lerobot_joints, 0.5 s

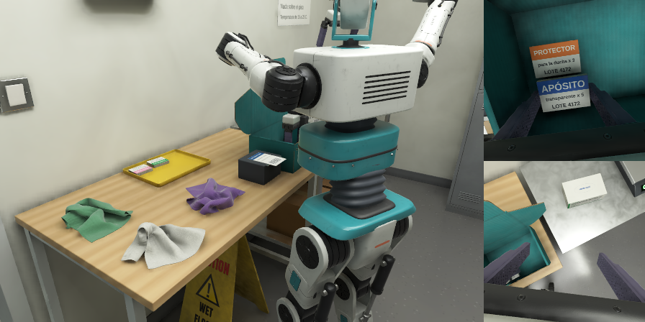R joints -11 136 37 102 124 -81 45, 448 -301 400, 34 -6 -94, -17 -99 0, 128. L joints 106 -1 -118 101 102 -60 121, 345 -46 42, 0 0 -100, 43 -90 0, 89. Torso joints 398. Base. Camera -642 752 536, 80 -46 -38, -50 -87 -1
{"right_j1.pos": -11.0, "right_j2.pos": 136.2, "right_j3.pos": 37.2, "right_j4.pos": 102.4, "right_j5.pos": 124.4, "right_j6.pos": -81.4, "right_j7.pos": 45.2, "right_grip.pos": 100, "left_j1.pos": 105.5, "left_j2.pos": -1.4, "left_j3.pos": -117.8, "left_j4.pos": 101.0, "left_j5.pos": 101.8, "left_j6.pos": -60.3, "left_j7.pos": 120.7, "left_grip.pos": 69, "t1.pos": 398.2, "forward.pos": 0.0, "left.pos": 0.0, "turn_left.pos": 0.0}

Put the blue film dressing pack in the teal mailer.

{"right_j1.pos": -11.0, "right_j2.pos": 136.2, "right_j3.pos": 37.2, "right_j4.pos": 102.4, "right_j5.pos": 124.4, "right_j6.pos": -81.4, "right_j7.pos": 45.2, "right_grip.pos": 100, "left_j1.pos": 102.8, "left_j2.pos": -2.4, "left_j3.pos": -119.9, "left_j4.pos": 99.8, "left_j5.pos": 99.1, "left_j6.pos": -58.5, "left_j7.pos": 121.6, "left_grip.pos": 68, "t1.pos": 398.3, "forward.pos": 0.0, "left.pos": 0.0, "turn_left.pos": 0.0}
